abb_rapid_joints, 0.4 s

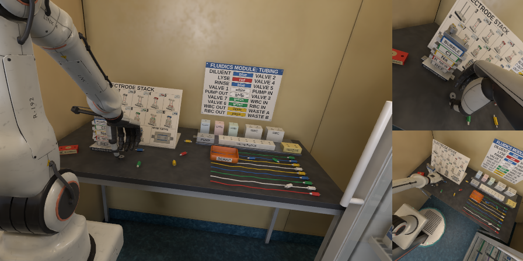R joints -4 -5 138 -15 12 12, 528 46 48, 0 1 -100, 100 0 0, 36, tips 21 38 176, 30 95 178, 5 95 178, -18 96 173, -39 98 155. Torso joints 463. Base. Camera -233 -302 500, 92 4 -39, 8 -99 9
MoveAbsJ [-3.9,-5.3,138.0,-14.6,11.9,11.7], vmax, fine, tool0;
g_MoveTo 35.6;
Set_thumb [21.2,38.2,176.4];
Set_index [29.7,94.8,177.9];
Set_middle [5.4,95.4,178.1];
Set_ring [-17.7,96.1,172.8];
Set_little [-39.3,98.4,155.3];
Set_torso [462.9];
Set_base [0.0,0.0,0.0];

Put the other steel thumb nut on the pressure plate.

MoveAbsJ [-4.1,-2.9,138.9,-22.2,8.5,21.6], vmax, fine, tool0;
g_MoveTo 24.7;
Set_thumb [21.2,43.2,176.4];
Set_index [29.7,88.9,177.9];
Set_middle [5.4,88.2,178.1];
Set_ring [-17.7,89.9,172.9];
Set_little [-39.4,90.9,155.4];
Set_base [0.0,-0.2,0.0];
